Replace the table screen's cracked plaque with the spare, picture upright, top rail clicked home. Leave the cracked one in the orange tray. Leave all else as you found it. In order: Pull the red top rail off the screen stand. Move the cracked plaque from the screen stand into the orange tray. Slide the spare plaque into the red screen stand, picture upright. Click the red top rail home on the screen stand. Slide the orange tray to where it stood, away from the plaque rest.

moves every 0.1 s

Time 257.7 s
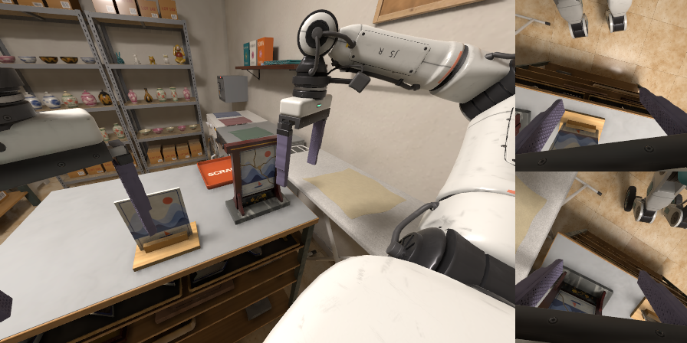C530 R525555343500600500431500428128e593507318 L446552284500600500431500428128e409496220 E453531

hold
R500497500 L500497500
R500490500e500491500 L500490500e500491500
R500482500e500482500 L500482500e500482500
R500477500e500477500 L500477500e501478500
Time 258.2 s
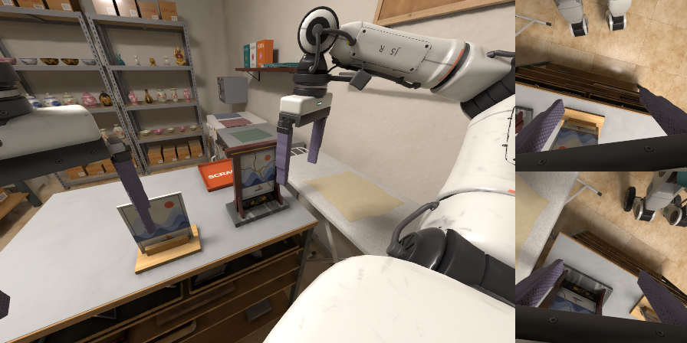C530 R525554343500600500431500428128e593507318 L446551284500600500431500428128e409497220 E453531

R500476500e499477499 L500476500e501478500
R500478500e500478500 L500478500e501479500
R500481500e500481500 L500481500e500480500
R500487500e501485502 L500487500e498483500
Re501493502
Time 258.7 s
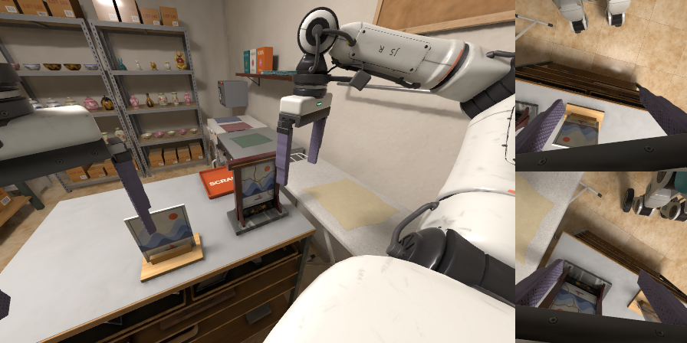C530 R525554343500600500431500428128e593507318 L446551284500600500431500428128e409497220 E453531

hold
hold
hold
hold
B500500499
B502500492
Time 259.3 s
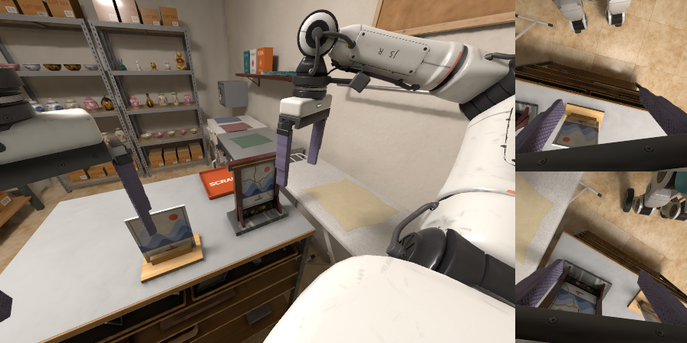C530 R525555343500600500431500428128e593507319 L446552284500600500431500428128e409496220 E453531

B505500480
B508500468
L501500501 B511500457
R501500500 B513499447
B515499439
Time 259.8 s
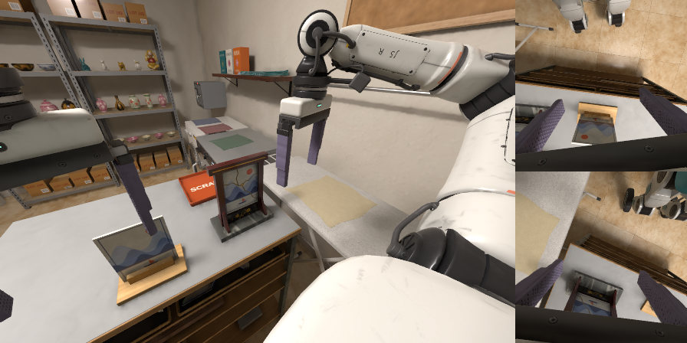C530 R525554343500600500431500428128e593507319 L446552284500600500431500428128e409496220 E453531

L501500501 B517499432
R501500500 B518499428
B518499425
B518499425
B518498427
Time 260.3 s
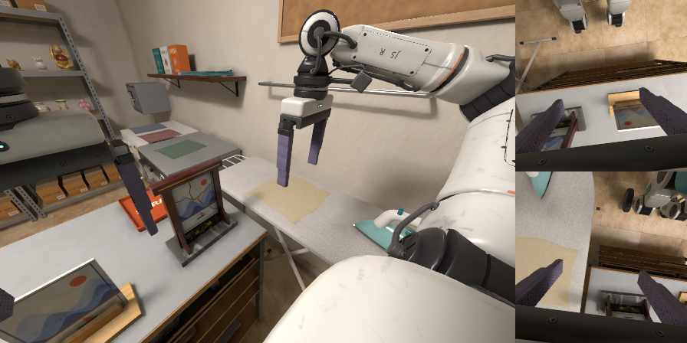C530 R525555343500600500431500428128e593508319 L446552284500600500431500428128e409496220 E453531

B518498430
B516499436
R500500500 B514500443
B511500453
B509500463
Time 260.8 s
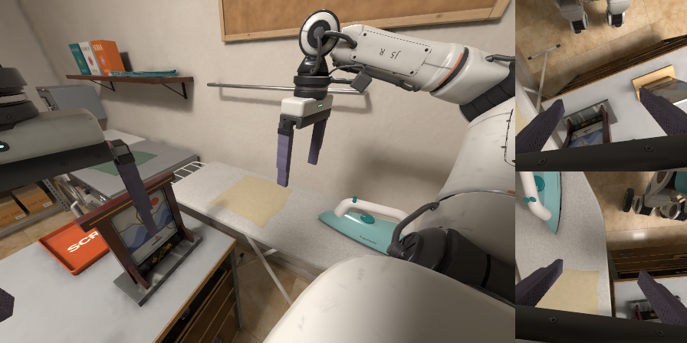C530 R525555343500600500431500428128e593508319 L446552284500600500431500428128e409496220 E453531

R499500500 B506499474
L499500499 B503499486
hold
hold
hold
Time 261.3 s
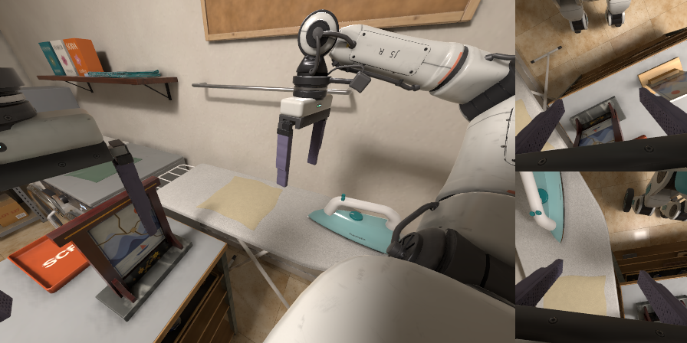C530 R525555343500600500431500428128e593507319 L446552284500600500431500428128e409496220 E453531

hold
hold
hold
R499500500
hold
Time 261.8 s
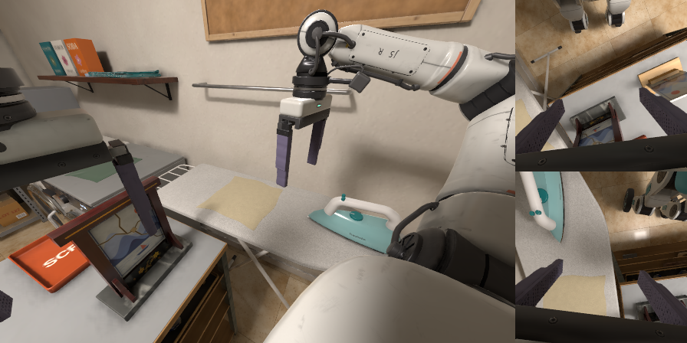C530 R525555343500600500431500428128e593507319 L446552284500600500431500428128e409496220 E453531

hold
hold
E508500
E530501
E561503
E594504
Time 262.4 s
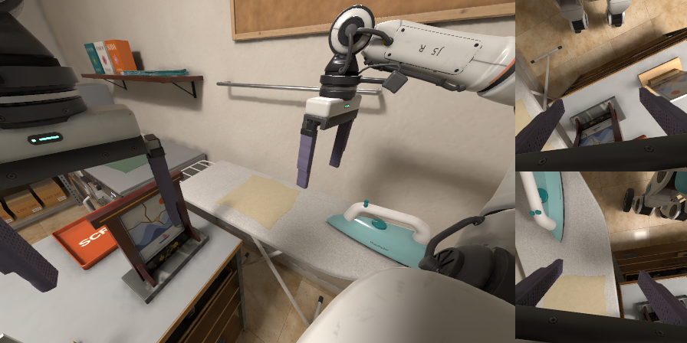C530 R542554338500600500420500439128e606507303 L456551292500600500420500439128e409496234 E462531

E620505
E633506
E631506
E615505
E586504
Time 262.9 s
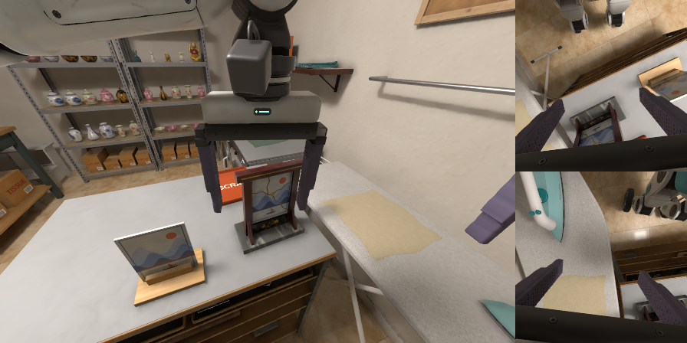C532 R600554287500600500400500502128e628506220 L504551305500600500400500502128e431496289 E501533

E551502
hold
hold
hold
hold
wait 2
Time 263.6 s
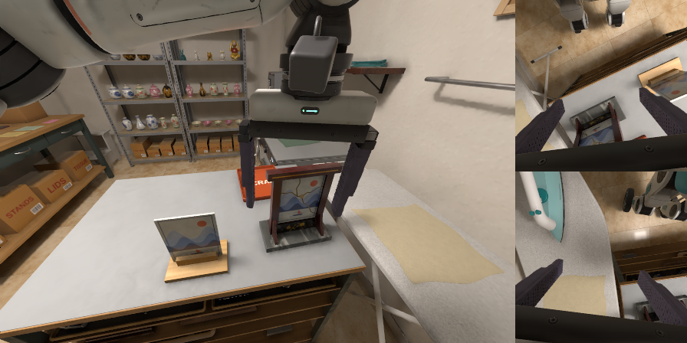C532 R607554273500600500401500515128e626506203 L513551303500600500401500515128e439496297 E508533

R500492490495503502460 L495502505498492498460
R499484481491506504460 L489503511496484496460
R489486483493509508460 L485504515494480494460
R479496492499511512500 L484505516494478493500
R474514512510509515500 L485505516494477493500
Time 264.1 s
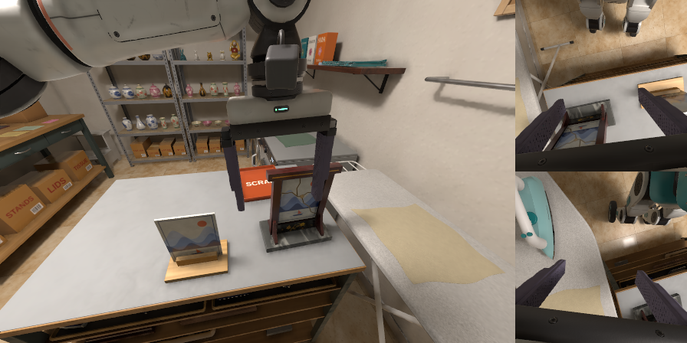C532 R602549267488599493404490528109e626506202 L508553309509599493401508486113e429499299 E508533

R472526530518505516460 L486504515494478494460
R477524532516503514467 L488503513495482496460e479504497
R483516527511503511500e511543507 L491503511497486497460
R486512523509502509500e504521499 L492502509498488497460
R485511524509502510500e499502492 L491502508497488496460
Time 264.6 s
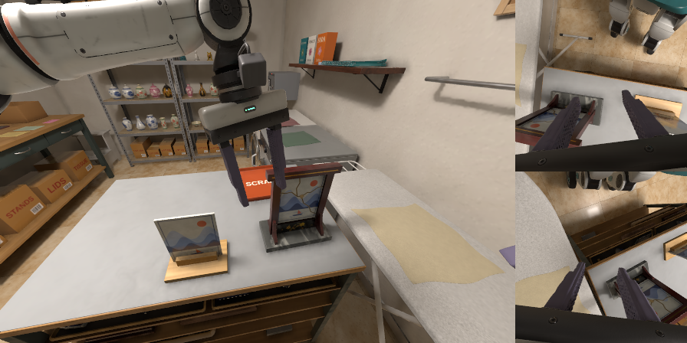C532 R591560282465591520412460528055e633529203 L502554316521597490413514454060e418502298 E508533

R481512534508505516500 L488503512495484495480
R477511544506507522500 L486504516494480494500
R478504545501508522500 L485505518494478494500
R480497541495509520500e502557551 L485505518494477494500
R480491538489510516500 L486504517495478494500
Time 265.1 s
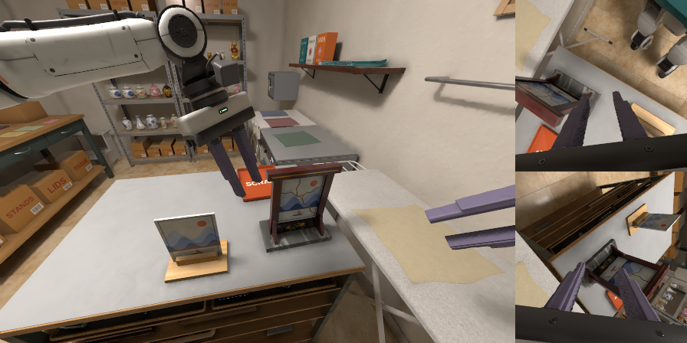C532 R580563304438573531437431536055e634546216 L494556325535593491438516423040e405508296 E508533

R477486538484511511500 L486503516495480494500
R473486539480513505500 L485503517494479494500
R469486539478515499500 L484504518494478494500e480506490
R466488538479516493500 L483504519494477494500e481506489
R464491537481516489500e465468562 L483503519494477494500e481507489
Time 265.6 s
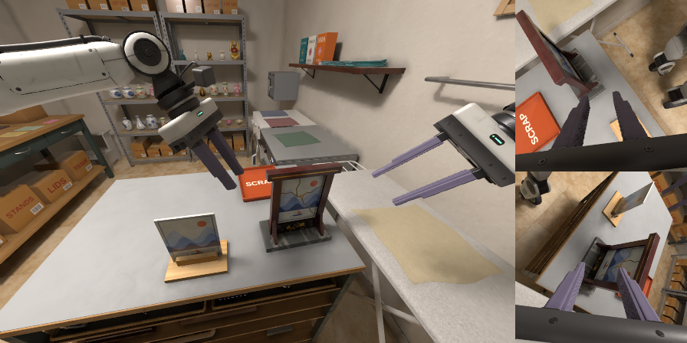C532 R565556325440578519455448573055e622551257 L486559334548588498477511403040e394512291 E508533

R463495537483516485500e463453551 L484504519494477493500e482508489
R464498537486516482500e457445545 L484504519495478493500
R464501536488515480500e447448539 L485504517495481495500
R464503535490515479500e434451536 L488503513496484496500
R469503531493513480500e430461528 L493501509498490497500
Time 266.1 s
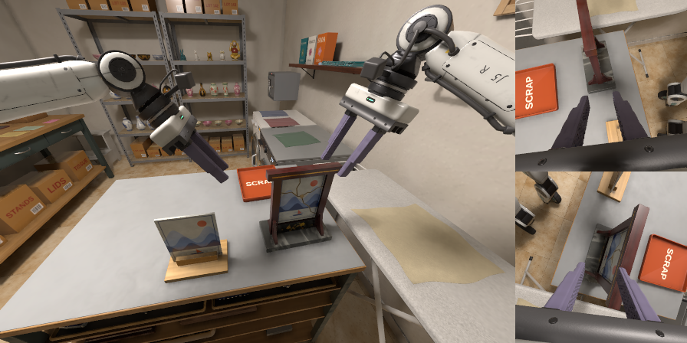C532 R544555345475597506468486594055e594524282 L478561344556582510516501401040e386516286 E508533

R474502526495510483500
R478502521497508486500 L500500500
R483502516498506490500
R489502510499504493500
R496502505
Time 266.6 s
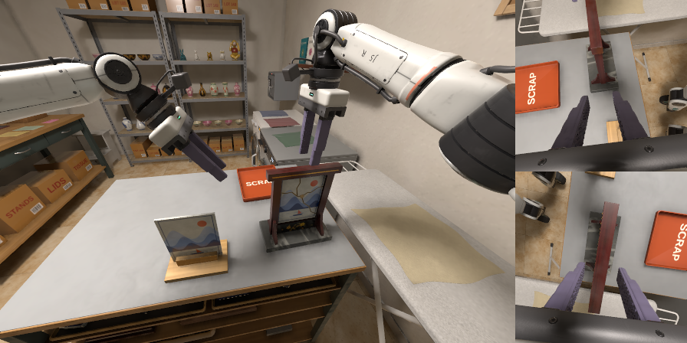C532 R534556355500600500481500598055e559514289 L477561345557582511519500402040e386516286 E508533

hold
hold
hold
R498513499
R498526498
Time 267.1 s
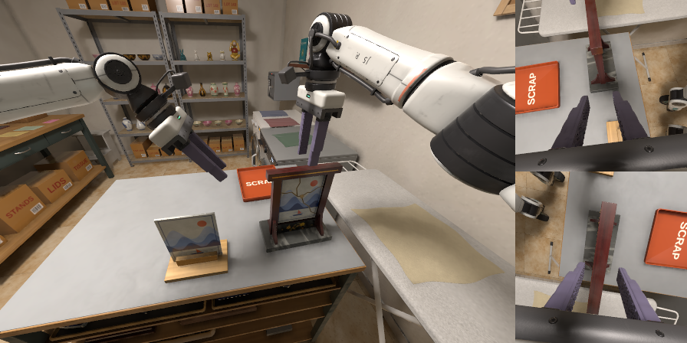C532 R533558355500600501481499598055e560516289 L477561345557582511519500402040e386516286 E508533

R500530499
R500528499
R499525499
R500521500
R500512500
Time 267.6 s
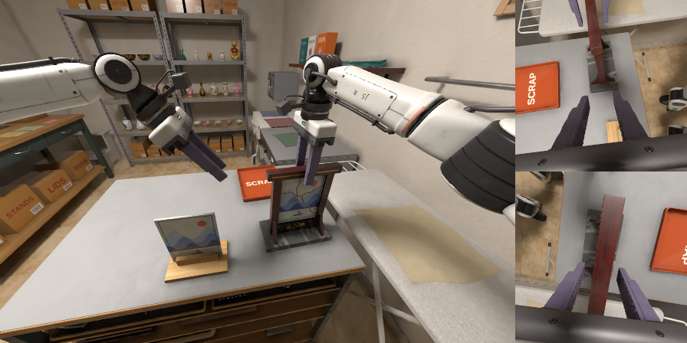C532 R533573355500600501481499598055e568524291 L477561345557582511519500402040e385516286 E508533

hold
hold
R500500500499500500460
R500500500499500500460
R500500500500500500460
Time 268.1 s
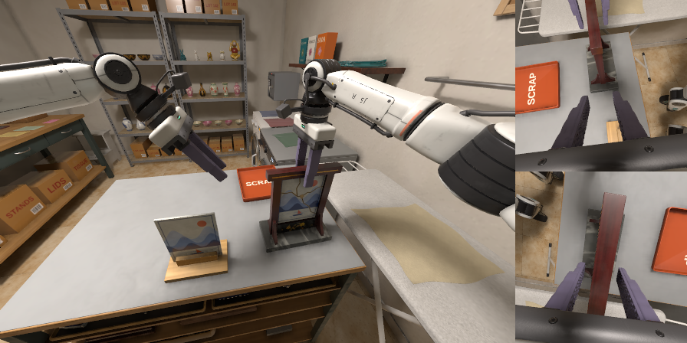C532 R533574355500600500481500598045e568524291 L477561345557582511519500402040e385516286 E508533

R500500500500500500460
R500500500500500500474
hold
hold
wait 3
R500495500
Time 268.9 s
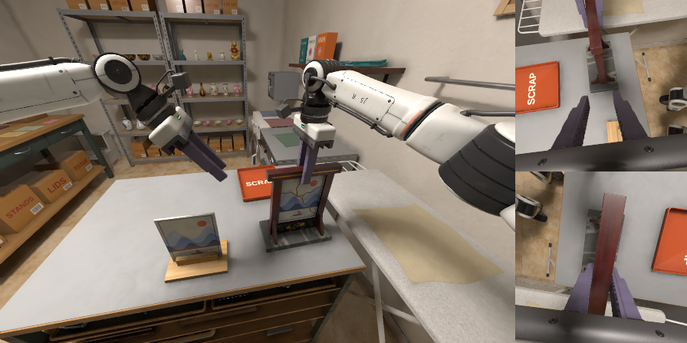C532 R533574355500600500481500598026e568524291 L477561345557582511519500402040e386516286 E508533

R500490500
R500483500
R500481500
R500479501
R500480500
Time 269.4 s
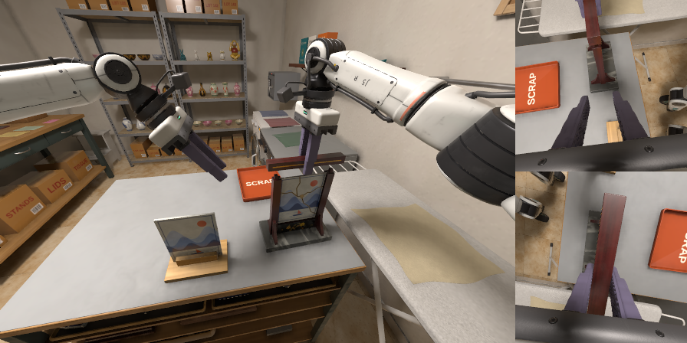C532 R533564355500600500481500598026e564520290 L477561345557582511519500402040e385516285 E508533

R500487500
hold
hold
hold
hold
R515492497 L514492502
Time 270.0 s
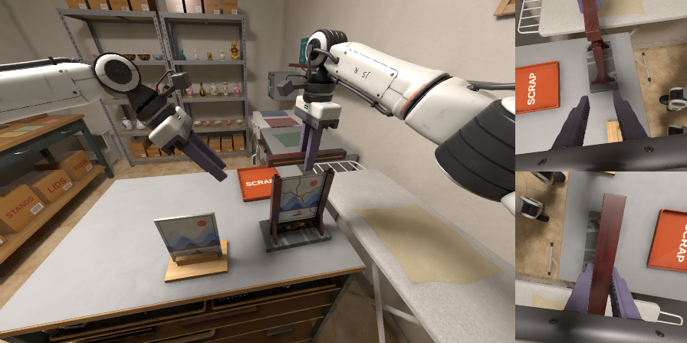C532 R534562355500600500481500598026e562518290 L478560345557582511519500402040e386516286 E508533

R530484494 L528484505
R542481492 L541482507
R548483491e536489488 L546485508
R550486490e538487484 L548492510
R552490490e536490483 L549499510500499500500
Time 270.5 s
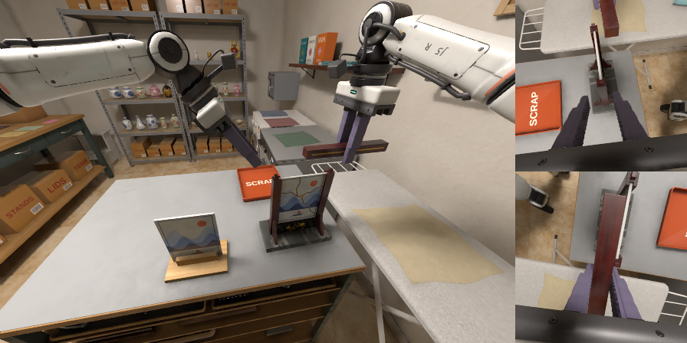C532 R558553350500600500481500598026e580513284 L501553349556582510519500402040e402509295 E508533

R553496490e534496484 L549509509
R552502490e533497482 L546515509
R551508490e532501483 L536516507
R549510491e529506484 L524514504
R539512492e524508487 L512508502
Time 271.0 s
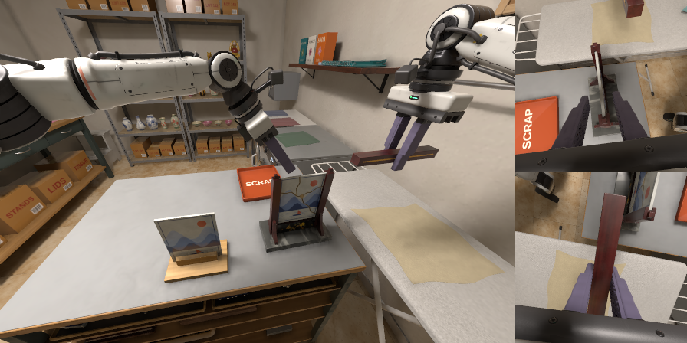C532 R586557344500600500481500598026e598513275 L521560352556582511519500402040e421510303 E508533

R527510495e516506490
R514505497
R504501499
hold
hold
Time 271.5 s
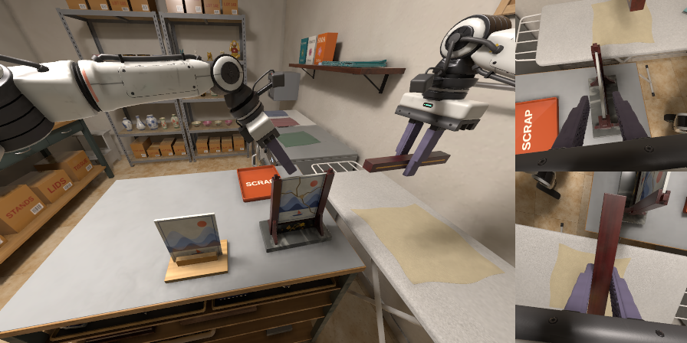C532 R592559343500600500481500598026e603514273 L521561352556582511519500402040e421510303 E508533

L506509502
L512518503
L515523503
R500500500 L515522504
L515521503e513507504
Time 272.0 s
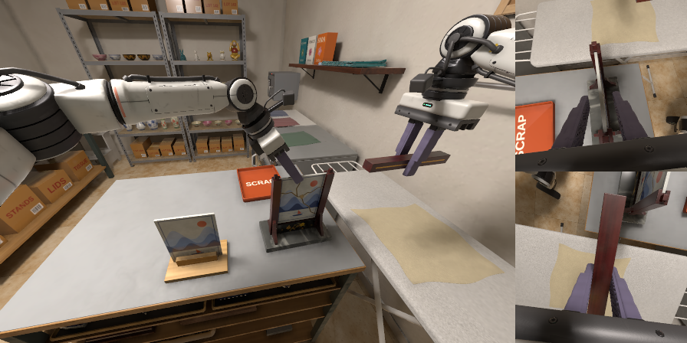C532 R592559343500600500481500598026e603514273 L528571354556582511519500402040e426514306 E508533

L514520503e514506504
L512518502
L510515502
L505508502
hold
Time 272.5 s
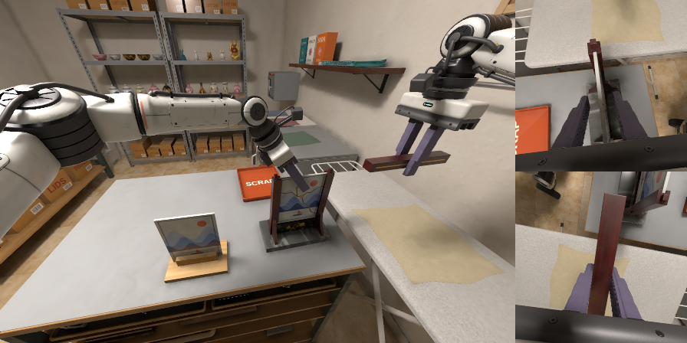C532 R592559343500600500481500598026e603514273 L533578355556582511519500402040e432517307 E508533

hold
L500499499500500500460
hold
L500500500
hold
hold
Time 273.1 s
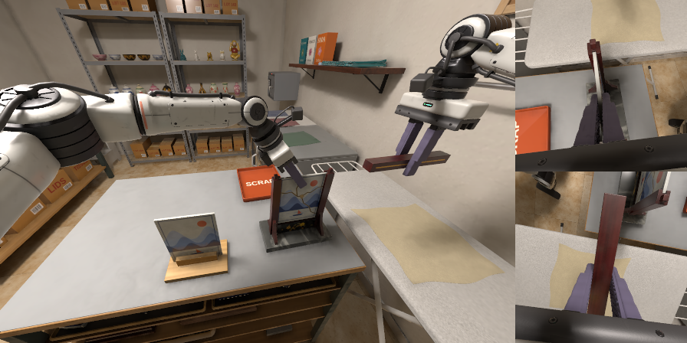C532 R592559343500600500481500598026e603514273 L533578355556582511519500402005e432517307 E508533

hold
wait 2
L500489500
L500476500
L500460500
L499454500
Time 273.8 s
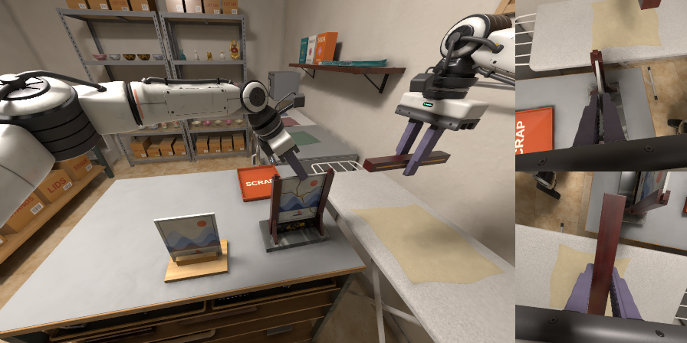C532 R592559343500600500481500598026e603514273 L533568355556582511519500402007e432514306 E508533

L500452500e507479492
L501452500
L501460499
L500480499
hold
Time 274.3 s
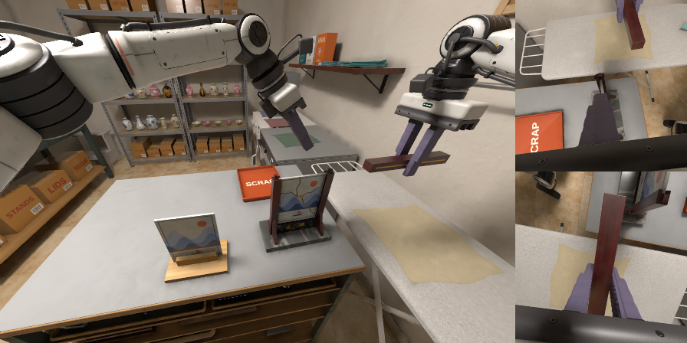C532 R592559343500600500481500598026e603514273 L533547355556582511519500402000e436506303 E508533

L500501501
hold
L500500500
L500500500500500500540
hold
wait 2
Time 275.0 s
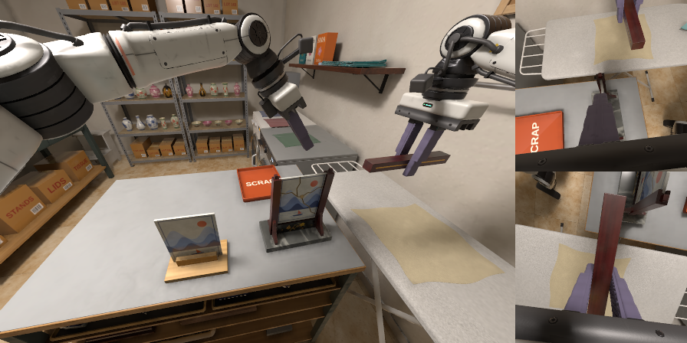C532 R592559343500600500481500598026e603514273 L533547355556582511519500402000e436506303 E508533

hold
hold
hold
hold
L500503500
L500517500
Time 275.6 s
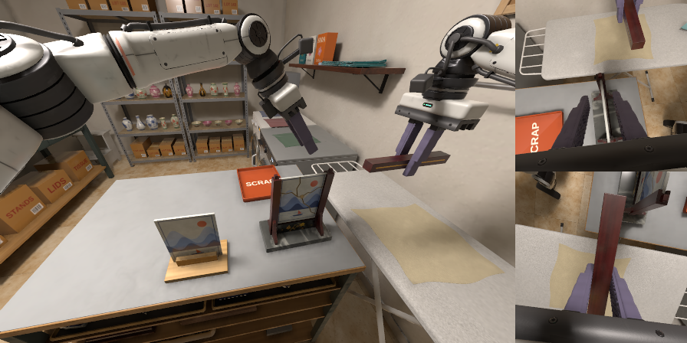C532 R592559343500600500481500598026e603514273 L533548355556582511519500402040e436506303 E508533

L499532500
L499542500
L500545500e492516506
L500541499e494513504
L499533499
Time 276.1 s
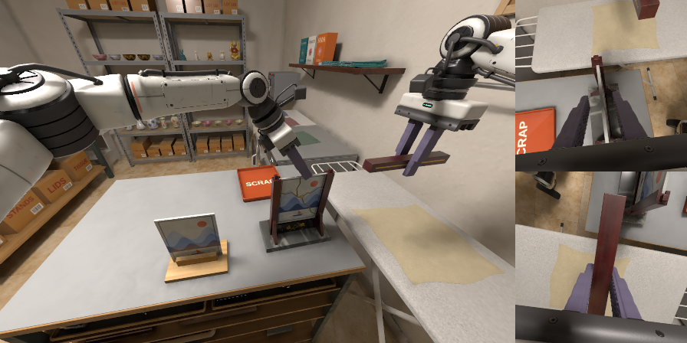C532 R592559343500600500481500598026e603514273 L533569355556582511519500402040e432514306 E508533

L499527500
L500521500
L500512500
hold
hold
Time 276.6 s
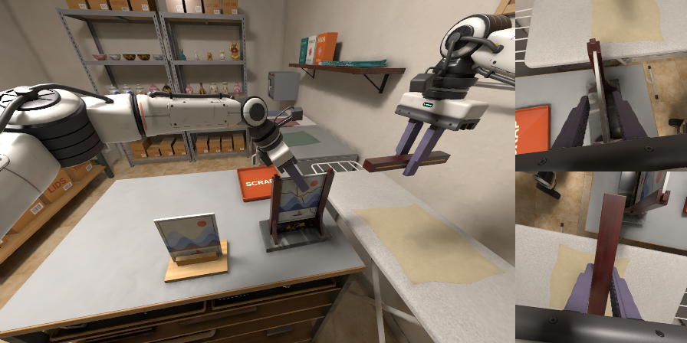C532 R592559343500600500481500598026e603514273 L533578355556582511519500402040e432518308 E508533

L500500500500500500460
hold
hold
hold
hold
hold
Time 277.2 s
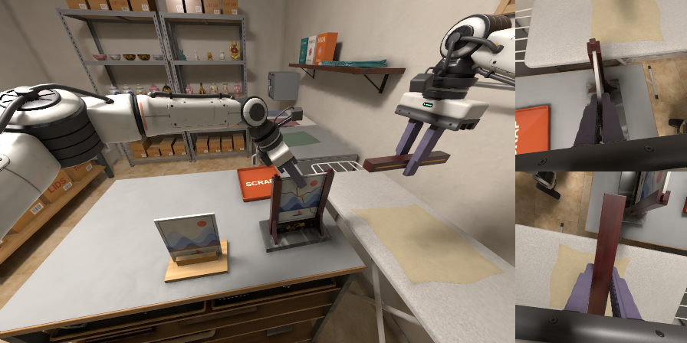C532 R592559343500600500481500598026e603514273 L533578355556582511519500402005e432518308 E508533

hold
hold
L500489500
L500476500
L501460500
L500452500
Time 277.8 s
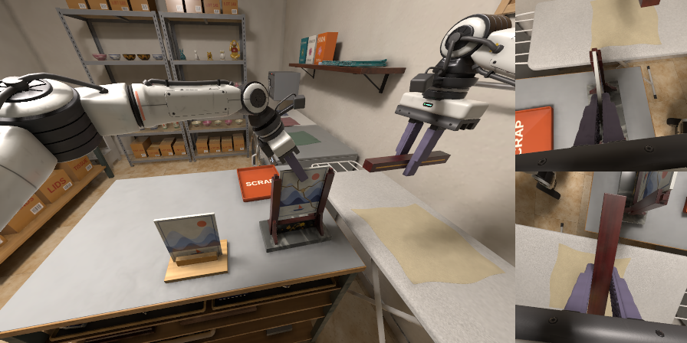C532 R592559343500600500481500598026e603514273 L533569355556582510519500402005e433514306 E508533

L500448500e505478492
L500448500e507478491
L500449499e510481492
L500450500e512483491
L500450500e515483491
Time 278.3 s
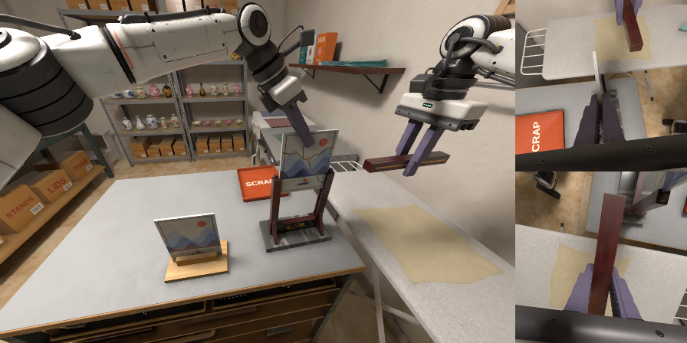C532 R592559343500600500481500598026e603514273 L533542355556582511519500402005e438504302 E508533

L500451500e518484490
L500459500
L501469500
L501483500
L500494500
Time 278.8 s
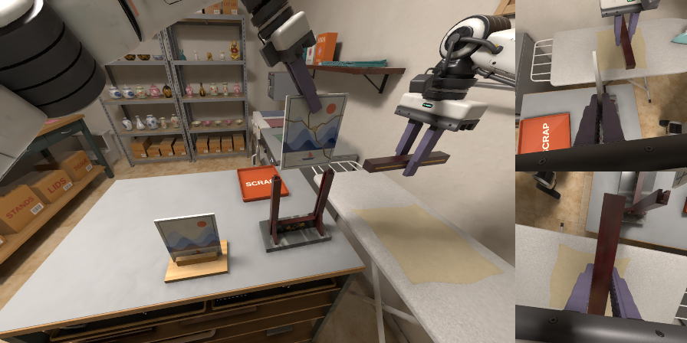C532 R592559343500600500481500598026e603514273 L533523355556582511519500402005e448498298 E508533

hold
hold
B500500499
B502500492
B505500480
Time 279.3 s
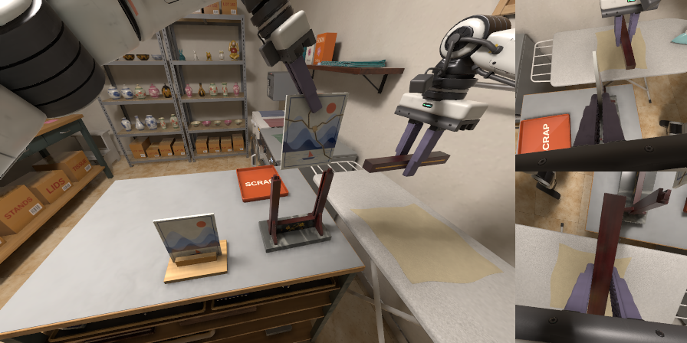C532 R592559343500600500481500598026e603514273 L533523355556582511519500402005e448498298 E508533

R501500500 B509500466
R502500499 L502500500 B513499453
R502500499 L502499500 B516499442
B517499434
R501500499 L501499499 B518499430
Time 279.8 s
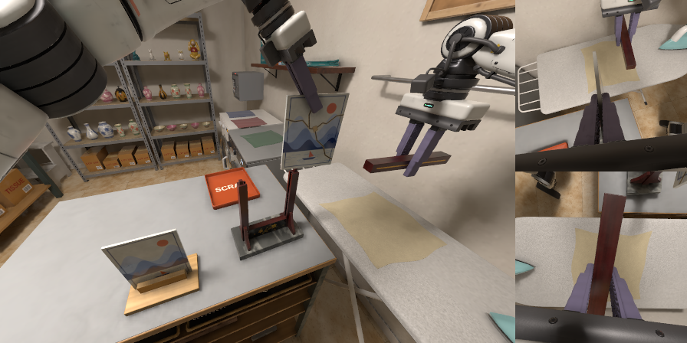C532 R592559343500600500481500598026e603514272 L533523355556582511519500402005e448498298 E508533

B519499429
B518499430
B517499435
B515499443
B512499453
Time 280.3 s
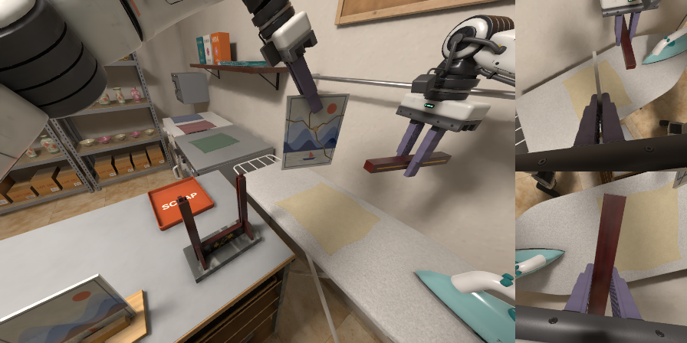C532 R592559343500600500481500598026e603515272 L534523355556582511519500402005e448498298 E508533

R499499500 B509500466
R498498500 L498497499 B505500480
hold
R498499500 L497498500
R499499500
